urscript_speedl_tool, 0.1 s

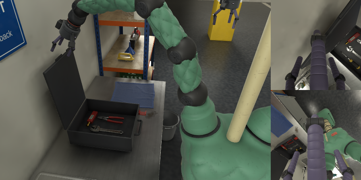R 477 329 1094, 0 100 0, 99 0 -16, 102. L -368 407 950, -56 82 9, 54 28 79, 78. Camera 927, 0 56 83, 100 0 0

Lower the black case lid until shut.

speedl(in_tool([0.001, -0.004, 0.001, 0.00, 0.00, 0.00]), a=5) # right
rq_move(0) # right
speedl(in_tool([-0.007, 0.011, 0.148, 0.00, 0.00, 0.00]), a=5) # left
rq_move(91) # left
